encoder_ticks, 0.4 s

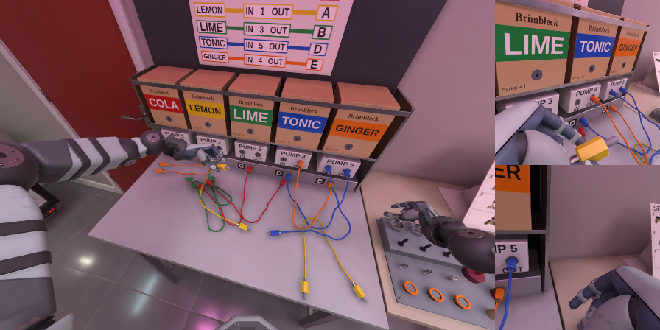R joints 139 112 65 137 75 29 -3, 409 -413 191, 52 37 -77, 57 -82 -1, 17, tips 13 19 105, 13 59 105, 6 36 62, -8 34 56. L joints 124 31 21 84 -38 -40 1, 534 85 244, -47 -70 -55, -84 54 4, 6, tips 11 -25 104, 13 -51 105, 5 -38 53, -8 -36 47. Torso joints 814. Base. Head 0 45. Camera 136 -1 649, 71 0 -71, 0 -100 0
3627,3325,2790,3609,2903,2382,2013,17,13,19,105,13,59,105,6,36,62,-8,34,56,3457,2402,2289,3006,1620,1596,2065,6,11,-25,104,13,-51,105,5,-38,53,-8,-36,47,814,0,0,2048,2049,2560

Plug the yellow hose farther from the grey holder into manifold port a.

3627,3325,2790,3609,2903,2382,2013,17,13,19,105,13,59,105,6,36,62,-8,34,56,3536,2511,2302,3085,1593,1592,2121,0,13,-40,100,15,-38,100,5,-38,53,-8,-36,47,814,0,0,2048,2049,2560
